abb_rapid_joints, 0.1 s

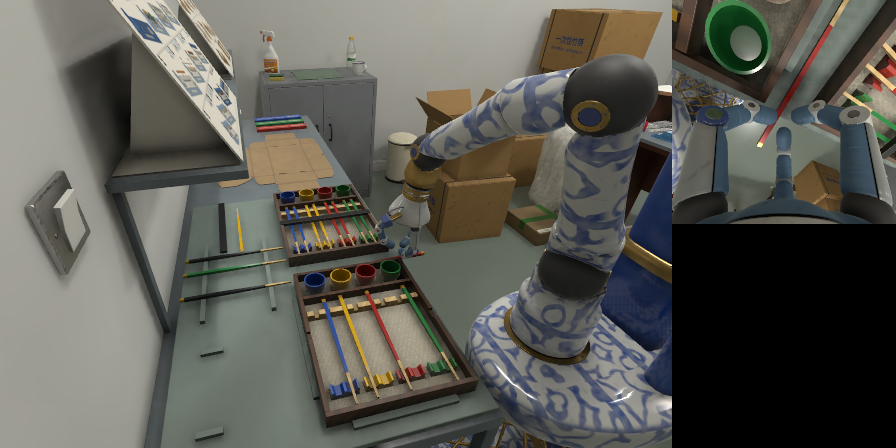R joints -33 20 -95 131 35 49 5, 288 -253 41, 15 -6 -99, 2 -100 6, 19, tips 0 -17 132, 15 9 133, -15 8 132. Torso joints 418. Base. Camera 608 395 569, -21 -81 -54, -97 25 0
MoveAbsJ [-33.4,19.9,-94.7,131.0,34.9,48.7,5.5], vmax, fine, tool0;
g_MoveTo 18.6;
Set_thumb [0.0,-17.4,132.4];
Set_index [15.0,8.9,132.8];
Set_middle [-14.9,8.5,132.3];
Set_torso [417.6];
Set_base [0.0,0.0,0.0];

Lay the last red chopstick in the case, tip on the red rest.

MoveAbsJ [-33.3,19.9,-94.7,130.9,34.9,48.7,5.5], vmax, fine, tool0;
g_MoveTo 18.8;
Set_thumb [0.0,-17.3,132.4];
Set_index [15.5,8.8,132.3];
Set_middle [-15.2,8.4,132.3];
